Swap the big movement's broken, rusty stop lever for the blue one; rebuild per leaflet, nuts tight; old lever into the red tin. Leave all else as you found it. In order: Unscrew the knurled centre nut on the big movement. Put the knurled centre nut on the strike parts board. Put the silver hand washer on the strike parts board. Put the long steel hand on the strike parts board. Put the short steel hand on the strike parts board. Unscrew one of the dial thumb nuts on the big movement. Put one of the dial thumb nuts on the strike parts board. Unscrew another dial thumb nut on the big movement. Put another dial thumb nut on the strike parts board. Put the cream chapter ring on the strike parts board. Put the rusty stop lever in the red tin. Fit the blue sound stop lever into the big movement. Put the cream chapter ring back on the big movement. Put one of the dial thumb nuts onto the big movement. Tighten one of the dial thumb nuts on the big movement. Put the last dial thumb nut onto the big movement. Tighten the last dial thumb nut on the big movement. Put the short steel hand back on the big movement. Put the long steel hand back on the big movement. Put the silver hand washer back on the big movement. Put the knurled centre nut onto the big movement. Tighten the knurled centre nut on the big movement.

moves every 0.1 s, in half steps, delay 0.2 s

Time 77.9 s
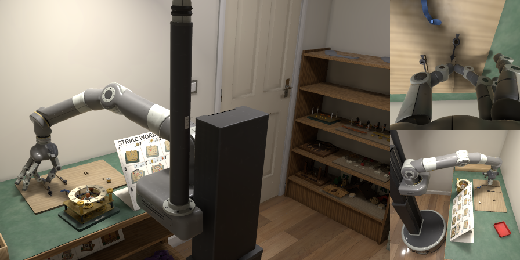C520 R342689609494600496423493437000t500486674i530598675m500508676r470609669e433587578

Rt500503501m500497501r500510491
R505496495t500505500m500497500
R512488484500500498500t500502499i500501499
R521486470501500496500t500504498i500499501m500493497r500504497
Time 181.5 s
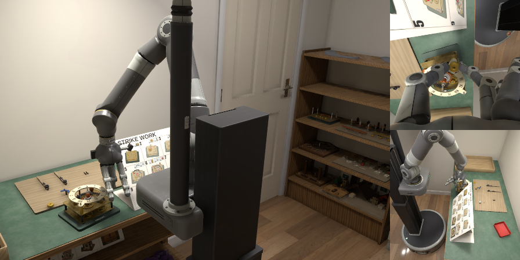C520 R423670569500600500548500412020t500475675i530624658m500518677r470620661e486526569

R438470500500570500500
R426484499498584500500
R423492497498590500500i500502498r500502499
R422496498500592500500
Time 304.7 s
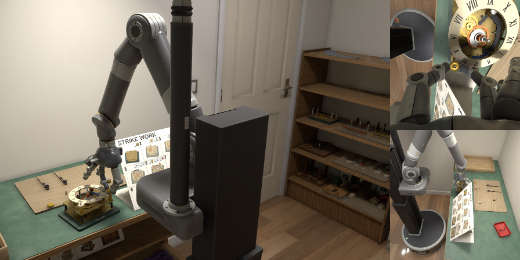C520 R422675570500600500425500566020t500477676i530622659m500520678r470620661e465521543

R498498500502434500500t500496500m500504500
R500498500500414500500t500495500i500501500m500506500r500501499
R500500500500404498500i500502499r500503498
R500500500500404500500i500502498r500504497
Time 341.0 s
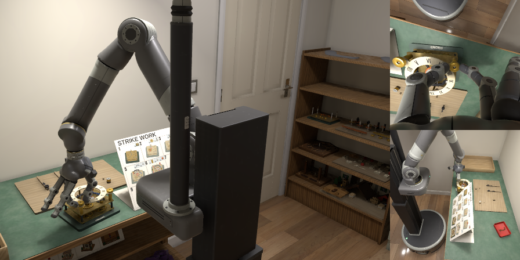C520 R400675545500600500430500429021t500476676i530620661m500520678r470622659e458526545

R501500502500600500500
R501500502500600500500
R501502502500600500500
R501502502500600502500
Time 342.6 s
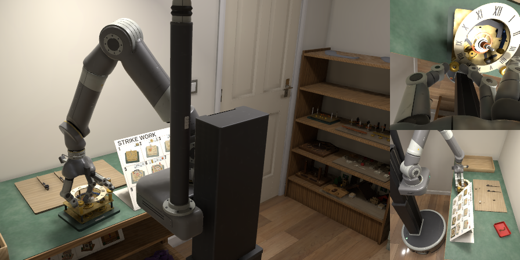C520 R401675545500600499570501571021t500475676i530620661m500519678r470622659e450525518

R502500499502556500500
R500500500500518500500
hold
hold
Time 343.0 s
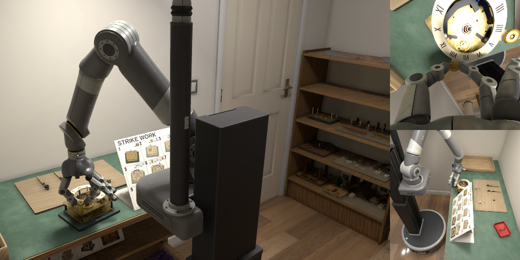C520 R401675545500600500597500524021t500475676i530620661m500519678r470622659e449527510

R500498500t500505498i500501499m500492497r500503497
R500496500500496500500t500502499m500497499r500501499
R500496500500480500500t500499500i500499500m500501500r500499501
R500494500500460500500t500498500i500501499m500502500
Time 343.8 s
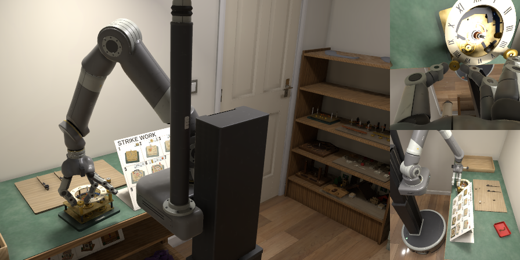C520 R401674545500600500579500562026t500473676i530617663m500522678r470622659e450526514

R500500502500396500500
R498500500500394500500i500503497
R498500500500396500500i500501499r500501499
R500498500500396500500
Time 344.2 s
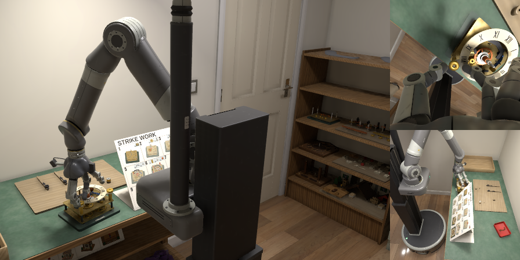C520 R401674546500600500509500600033t500470676i530624658m500527678r470624658e452524522

R500498500500396500500i500504496
R500500500500396500500i500504497
R498500500500396500500
R500500500500396500500i500502498
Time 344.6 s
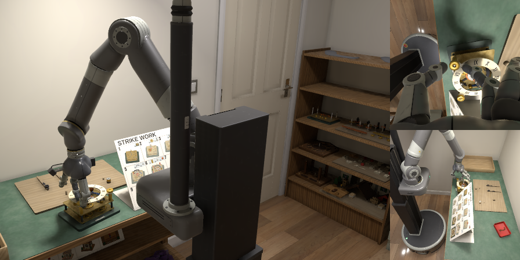C520 R400674545500600500433500575034t500470676i530622659m500527678r470624657e454524529

R500500498500396498500
R500500498500396498500
R500500498500396500500
R502500500498396500500
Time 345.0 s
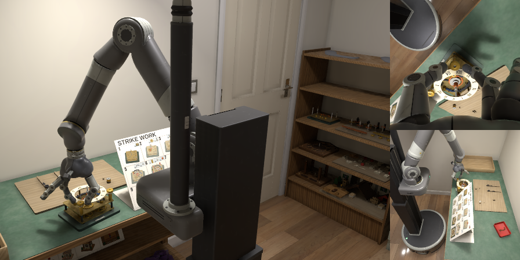C520 R400674545500600500400500502034t500470676i530625656m500527678r470624657e456524536

R502500500498396500500
R500502500500396500500
R500502498500396500500
R502500499500396500500
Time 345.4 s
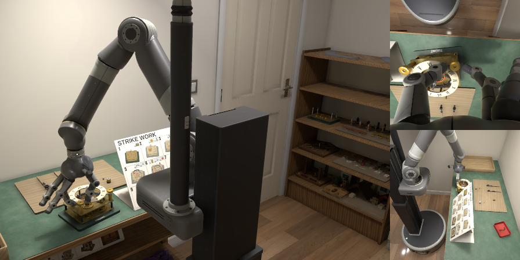C520 R400674545500600500430500429034t500470676i530625657m500527678r470624657e458525543

R502500500500396500500e507506524
R502500500500396500500
R500500500500396500500
R502500500500396500500
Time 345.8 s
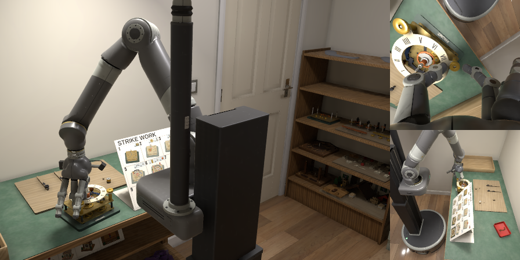C520 R401674545500600500504500400034t500470676i530625657m500527678r470624657e460526550

R502502500500396500500
R502504500500404500500
R500504500500442500500
R500502500500480500500
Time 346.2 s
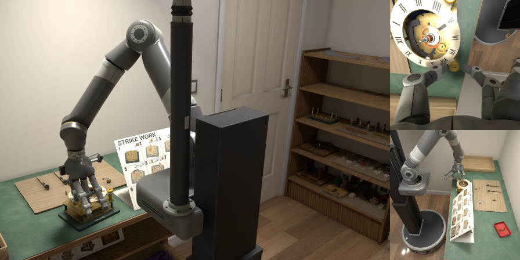C520 R401675545500600500575500434034t500470676i530625657m500527678r470624657e462529557

hold
hold
Rt500504500m500496500
Rt500505500m500495500
Rt500505500
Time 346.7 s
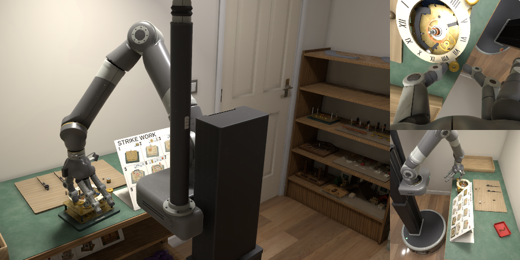C520 R401675545500600500585500448034t500470676i530625657m500527678r470624657e462530560

Rt500505500m500495500
Rt500500499m500495500
Rt500499500m500495500
Rm500499500
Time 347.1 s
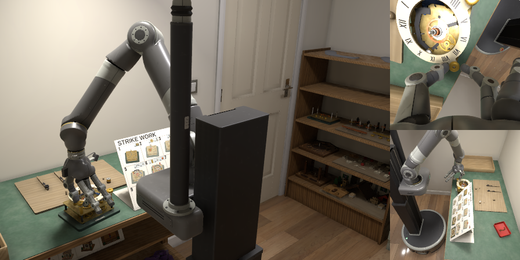C520 R401675545500600500585500448024t500474676i530625657m500522678r470624657e462530560

Rt500505499i500498502m500497499r500499501
Rt500508498i500493506m500493497r500495504
Rt500509497i500493506m500491496r500493506
Ri500493506m500491497r500492506
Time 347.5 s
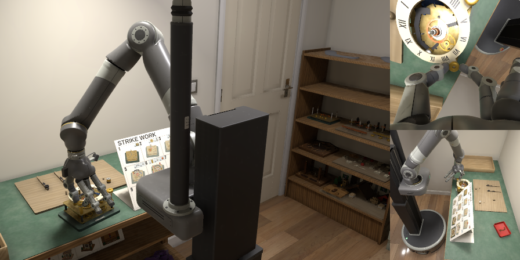C520 R401675545500600500585500447022t500474676i530624657m500519678r470624657e462530560

Rt500508498i500492506r500492506
Ri500492506r500492506
Ri500492506r500492505
Ri500492505r500492505
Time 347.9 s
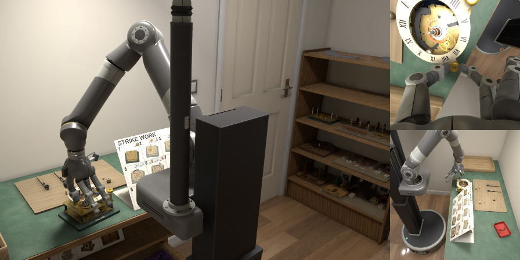C520 R401675545500600500585500447020t500476676i530614666m500519678r470614665e462530560

Ri500502499r500505497
Ri500502498r500505497
Ri500504497r500505497
Ri500502499r500505497
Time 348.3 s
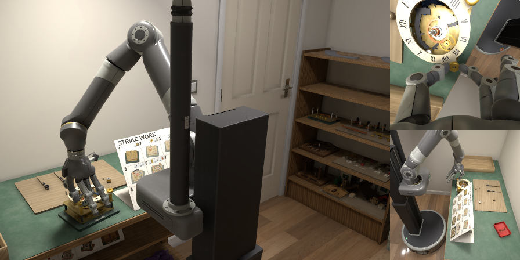C520 R401675545500600500585500447020t500476676i530610669m500519678r470611667e462530560

Ri500502499r500505497
Rr500505496
Ri500502499r500502499
hold
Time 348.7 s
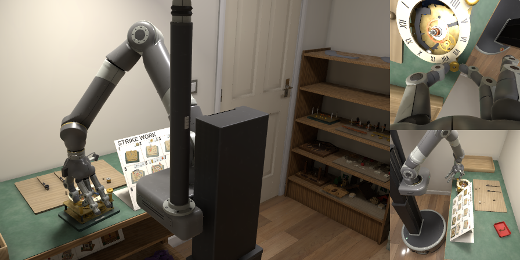C520 R401675545500600500585500447020t500476676i530611669m500519678r470618663e462530560

hold
hold
R500500500500546500500
R500500498500592500500
R500500498500608500500
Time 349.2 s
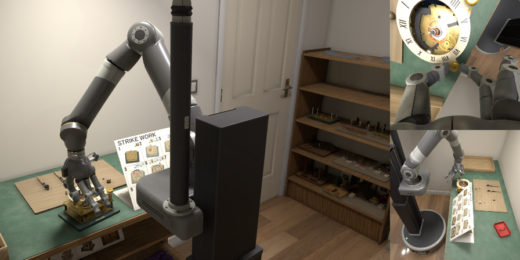C520 R401675545500600500585500447020t500476676i530610669m500519678r470619662e462530560

R500500500500608500500
R498500500500608500500
R498500500500608500500
R500500500500606500500
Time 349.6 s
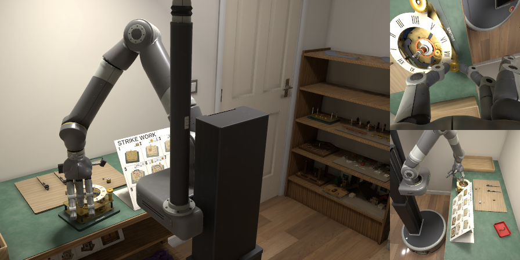C520 R401675545500600500525500403020t500476676i530610669m500519678r470619662e460527553

R500500500500606500500
R500500502500606500500
R500500502500606500500
R500500502500608500500
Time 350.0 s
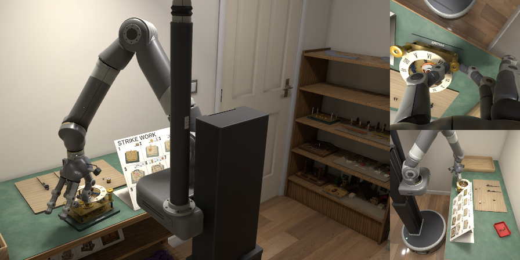C520 R400675545500600500445500417020t500476676i530610669m500519678r470619662e458526545

R500500502500606500500
R500500502500606500500
R500500502500606500500
R501500502500606500500
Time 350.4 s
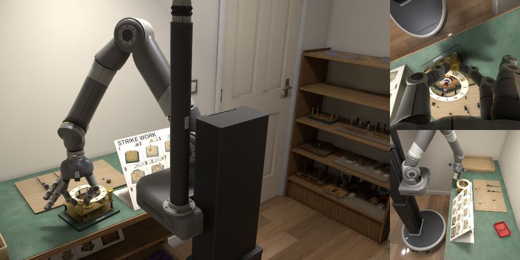C520 R400675545500600500401500484020t500477676i530610669m500520678r470619662e456525538

R501500502500606500500
R501500502500608500500
R501500502500608500500
R502500500500606500500
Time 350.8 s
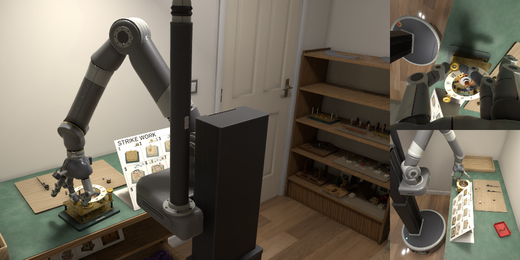C520 R400675545500600500422500562020t500477676i530610669m500520678r470619662e454524531

R502500500500598500500
R502500500502560500500
R500502500502520500500
hold
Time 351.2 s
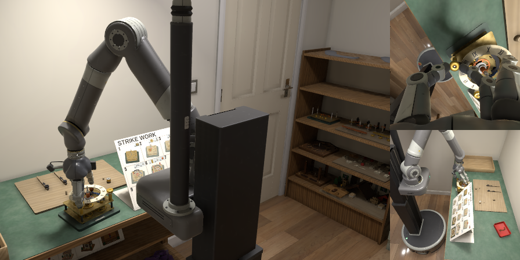C520 R401675545500600499491501600020t500476676i530610669m500520678r470619662e452524524

hold
R498500501t500505499i500501499m500493498r500503497
R498498501500496500500t500502499i500501500m500498499r500501499
R498496501500480500500t500499500i500501500m500501500r500500501
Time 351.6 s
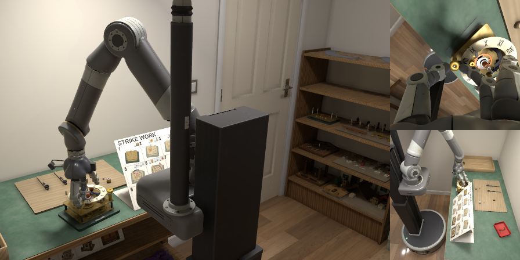C520 R401675545500600500500500600020t500476676i530610669m500519678r470619662e452524523

R498496500500458500500t500498500m500502500
R500496500500436500500t500497500m500504500
R500498500500420500500t500496500m500505500r500499501
R500500500500414500500t500496500i500507494m500506500r500503497
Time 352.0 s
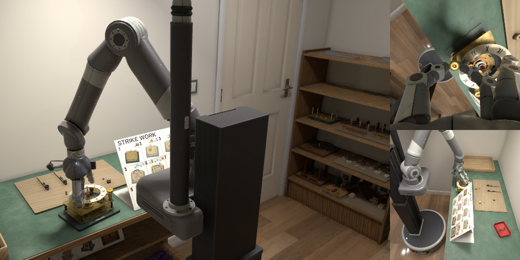C520 R400674545500600500478500598023t500475676i530610669m500521678r470620661e453524525

R500500500500412500500i500511492r500505496
R500500500500412500500i500508494
R500500498500412500500i500507495r500505496
R500500498500414500500i500505496r500505496
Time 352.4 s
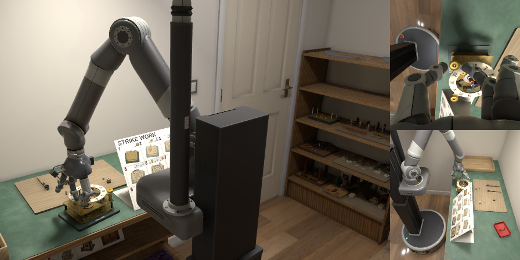C520 R400674545500600500422500563033t500471676i530614666m500527678r470620661e455524530

R500500500500414500500i500505495r500503497
R500500500501414506500i500506494
R502502500499418512500r500502498
R504506501498450510500i500503497
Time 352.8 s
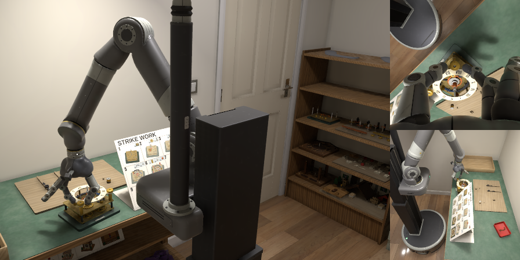C520 R400674545499600500400499500034t500470676i530619662m500527678r470623659e456524536

R502510500
R499510498i500503497
Ri500504497
R501500502500500500500
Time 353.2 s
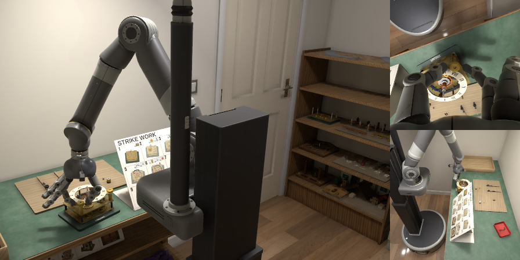C520 R400676545494600498405493470034t500470676i530617664m500527678r470623659e459524541

R501498502
Ri500505496
Rt500505500i500505495m500496500r500502498
Rt500506500m500495500
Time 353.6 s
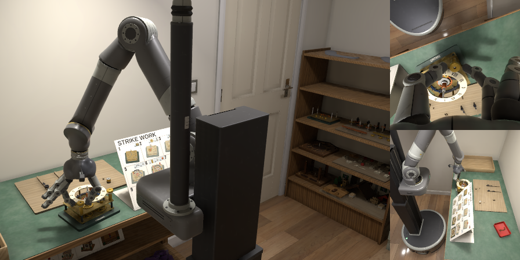C520 R400676545494600498405493470034t500470676i530620661m500527678r470623659e458524542

Rt500506500m500495500
Rt500506500i500501499m500495500
Rt500501499m500495500
Rm500495500
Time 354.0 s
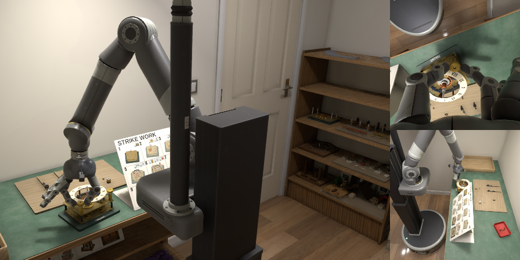C520 R400676545494600498405494470024t500475676i530624657m500523678r470622659e458524542

Rt500512496i500497503m500485494r500501499
Rt500523491i500494505m500470486r500498502
R500500500500504500500t500531486i500493506m500460477r500494505
R500500500500522500500i500492506r500492506
R498500500500542500500t500530486i500492506m500459477r500492506
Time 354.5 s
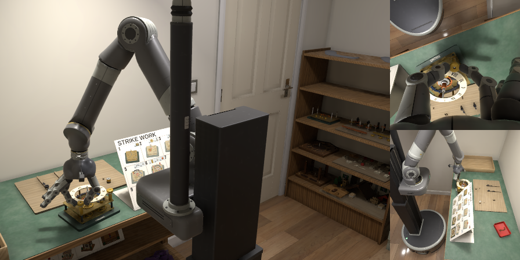C520 R400676545494600498405494470019t500477676i530622659m500519678r470621661e458524542

R498498500500550500500i500492506r500494504
R498498500500550500500i500492505r500498501
R498498500500550500500i500492505
R498498500500552500500i500492505r500503498
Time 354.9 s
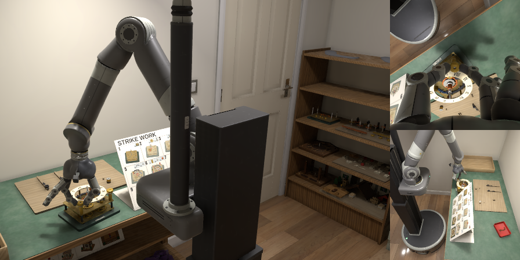C520 R400676545494600499400494495018t500478675i530613666m500519678r470608670e457524538

R498498500502552500500i500492505
R498498500502548500500i500492504r500504497
R498498500500530502500
Ri500496502
